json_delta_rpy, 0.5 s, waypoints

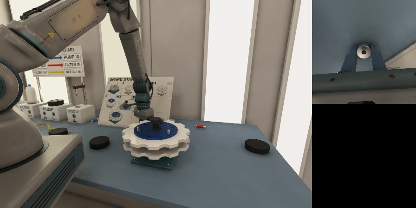R 426 -304 873, 0 0 -100, 85 52 0, 26. Base. Camera -269 -328 1172, 97 -5 -23, -6 -100 -2

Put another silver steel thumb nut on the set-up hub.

{"arm": {"position": {"x": -56.4, "y": 3.1, "z": 127.0}, "rotation": {"roll": -0.1, "pitch": -0.6, "yaw": 26.6}, "grip": 0.00}}
